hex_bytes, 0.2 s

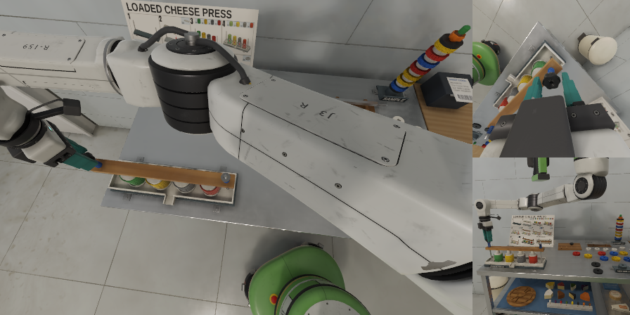R -379 402 155, 0 100 0, -73 0 68, 43. Base. Head -24 69. Camera 582, 0 93 36, 100 0 0

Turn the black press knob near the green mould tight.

8018018048027FD2768C3800800800800800
